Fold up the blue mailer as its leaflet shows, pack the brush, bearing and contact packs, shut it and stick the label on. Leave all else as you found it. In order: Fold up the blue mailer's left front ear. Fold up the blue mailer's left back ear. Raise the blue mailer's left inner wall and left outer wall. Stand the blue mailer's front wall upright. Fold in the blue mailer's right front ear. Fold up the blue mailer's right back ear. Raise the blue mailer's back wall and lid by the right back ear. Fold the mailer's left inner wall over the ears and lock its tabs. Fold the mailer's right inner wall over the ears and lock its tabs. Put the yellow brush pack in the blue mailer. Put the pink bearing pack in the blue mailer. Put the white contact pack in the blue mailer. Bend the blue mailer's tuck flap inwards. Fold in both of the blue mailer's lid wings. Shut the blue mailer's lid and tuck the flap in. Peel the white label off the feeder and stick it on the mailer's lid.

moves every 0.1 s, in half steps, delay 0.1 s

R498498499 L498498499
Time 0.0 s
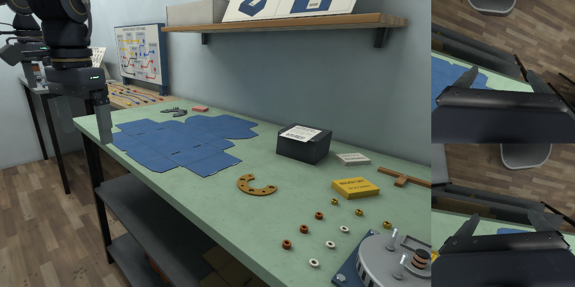C522 R437544363500600500414500551110e418453295 L370535438500600500414500551110e309457392

R498494499 L498494499
R498480499e500482500 L498480499e502482501
R498462499e500464500 L499462497e500464500
R498450499e500456500 L498450499e500456500
R498450499e498458499 L498450499e500458500
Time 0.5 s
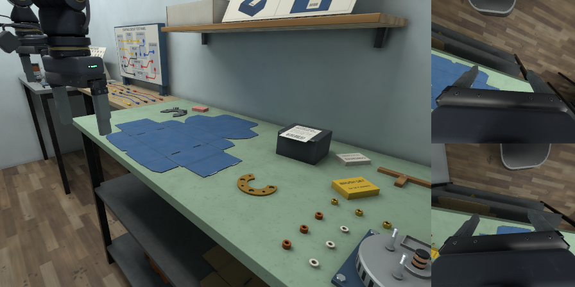C522 R437538363500600500414500551110e418449294 L370529438500600500414500551110e309453392

R498454499e500460500 L498454499e500460500
R498466499e502460504 L498466499e502460501
R499484497e505470506 L498484499e502472504
hold
hold
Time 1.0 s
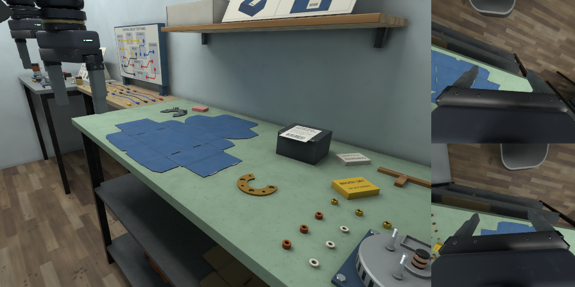C522 R437530363500600500414500551110e418438295 L370520438500600500414500551110e309443392

hold
hold
hold
B507501494
B519503483
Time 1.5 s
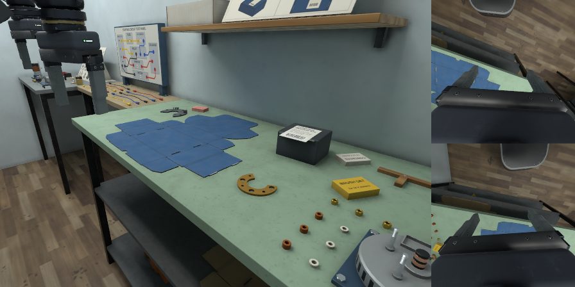C522 R437530363500600500414500551110e418438295 L370520439500600500414500551110e309443392

B533505471
B545507462
B555508454
L500500500 B560509449
B559508449
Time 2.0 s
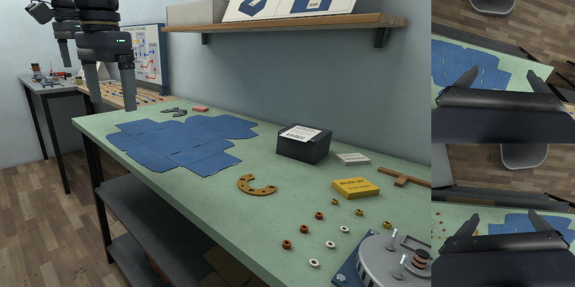C522 R452530370500600500422500562110e423438303 L395520454500600500422500562110e326443413

B555507453
B546506460
B535506469
B522504480
B510502492
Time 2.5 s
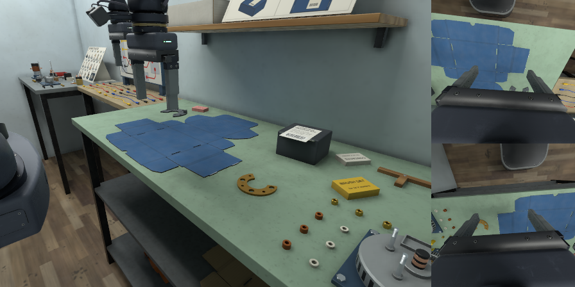C522 R470530376500600500432500573110e431438314 L426521466500600500432500573110e353443438

hold
hold
hold
hold
R501514534500474500480 L482528498500500500460
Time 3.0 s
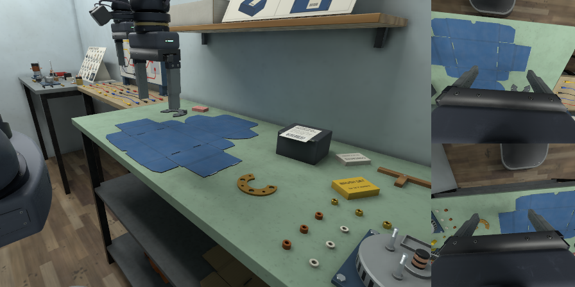C522 R470530376500600500432500574110e432438315 L428520467500600500432500574110e356443440

R502530569500446500500 L462554496500500500460
R502538589500432500500 L449576497500500500460
R504540594500428500500 L445584496
R502542596501428498500 L442588492
R502542596501428498500 L441590494500500500460
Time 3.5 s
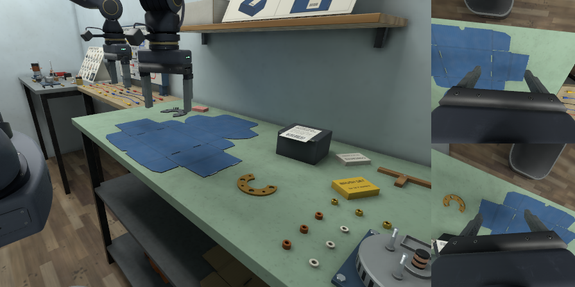C522 R472539396499600499404500529090e445442330 L417538466500600500433500574091e352443441

R504540594503428499500 L441588494500500500460
R504542597502426501500 L441588494500500500460
R505542595500426500500 L451574493500500500460
R505542595501426498500 L460560495500500500460
R504538587503432499500 L478534497
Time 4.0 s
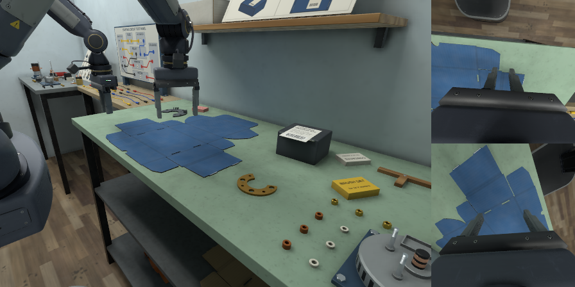C522 R473551422500600499408499461090e459455352 L403561465500600500433500574019e352445445

R502532572503442499500
R501518542501466498500
hold
hold
hold
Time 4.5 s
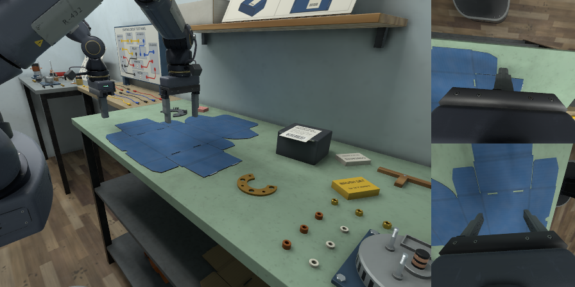C522 R474556435500600499426500432090e463465365 L401564464500600500433500574000e353445446

R501498498
hold
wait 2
R498498496 L498498496
hold
hold
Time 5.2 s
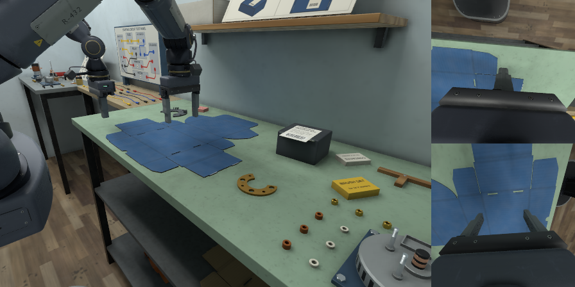C522 R474556435500600500426500433090e463465364 L401564464500600500433500574000e353445446

L498498499
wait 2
Le496504509
Le485510521
Le478514529
Le477516530
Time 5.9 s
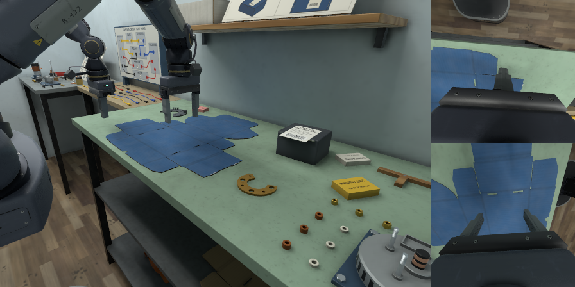C522 R474556435500600500426500433090e463465364 L401564464500600500433500574000e351446448

Le477518530
Le476520532
Le476522532
Le477524533
Le477524533
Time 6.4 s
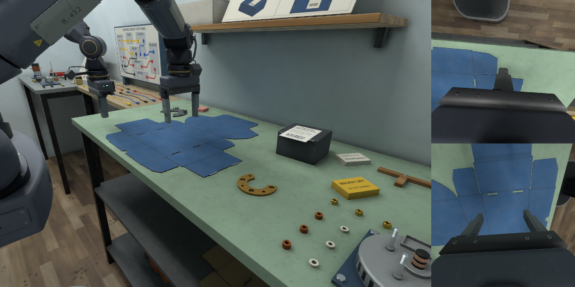C522 R474556435500600500426500433090e463465364 L401564464500600500433500574000e344451456

Le476528535
Le476532535
Le482526526
hold
hold
